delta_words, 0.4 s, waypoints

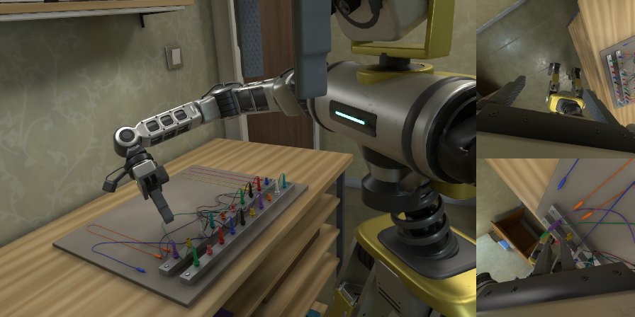R -197 401 725, 45 71 -53, -22 67 71, 17. L 27 44 308, 0 100 0, -29 0 96, 110. Base. Camera 1312, -3 36 93, 100 10 0

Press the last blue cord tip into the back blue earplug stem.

R left 67 down 28 near 36 tipaway 27 cw 27 tipright 24 L right 0 tipaway 0
